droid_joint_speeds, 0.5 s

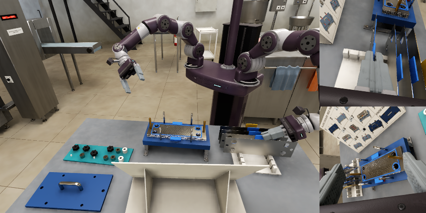R joints 11 34 26 60 -118 -72 -61, 595 -100 298, 21 81 -54, 46 -57 -68, 93. L joints 70 41 28 88 -129 -74 -158, 322 425 143, 56 -66 -50, -76 -65 1, 3. Torso joints 739. Base. Camera 1003 587 651, -54 -66 -52, -76 65 -4

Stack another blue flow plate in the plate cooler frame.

[0.00, 0.00, 0.00, 0.00, 0.00, 0.00, 0.00, 0.00, 0.00, -0.36, -0.12, 0.15, -0.06, -0.21, 0.26, 1.00, 0.000, 0.000, 0.000, 0.000]
